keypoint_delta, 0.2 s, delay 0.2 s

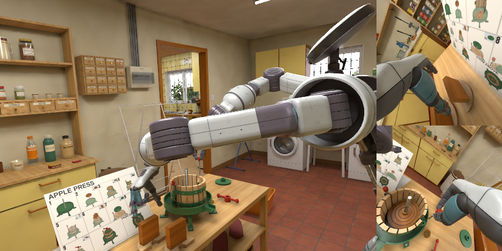R 41 340 1237, 0 100 -4, -80 2 59, 1, tips 22 43 153, 25 72 155, 9 56 78. L -194 470 936, 24 94 -23, 65 2 76, 77, tips 21 8 153, 21 -124 154, 9 -54 93. Camera 628, -1 14 99, 100 5 0

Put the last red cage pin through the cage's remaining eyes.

R503503494496501503503501498t503515496i502485495m500500500 L500500500503500503497499497t500500500i500500500m500500500
